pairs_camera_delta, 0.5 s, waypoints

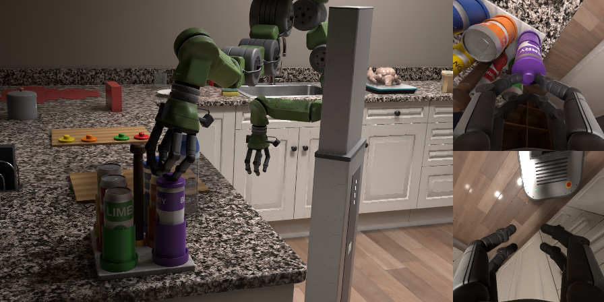R 121 74 2267, -3 96 27, -51 21 -84, 40, tips 18 -28 147, 18 28 146, -18 28 146, -18 -28 146. L -126 42 1164, -26 96 5, 67 22 -71, 15, tips 19 15 146, 18 -16 146, -18 -5 142, -18 5 142. Base. Camera 1471, 3 -96 -26

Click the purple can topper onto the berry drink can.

R: position x=+0 y=+0 z=+1 rotation rx=+0.0 ry=-0.2 rz=-0.3 grip=+1 thumb thumb_x=+0 thumb_y=+0 thumb_z=+0 index index_x=+0 index_y=+0 index_z=+0 middle middle_x=+0 middle_y=+0 middle_z=+0 ring ring_x=+0 ring_y=+0 ring_z=+0 | L: position x=-1 y=+9 z=+5 rotation rx=+0.3 ry=-0.3 rz=+0.1 grip=-15 thumb thumb_x=-1 thumb_y=-19 thumb_z=-8 index index_x=+2 index_y=+28 index_z=-14 middle middle_x=+0 middle_y=+17 middle_z=-9 ring ring_x=+0 ring_y=-17 ring_z=-9 | base forward=+0 left=+0 turn_left=+0.0
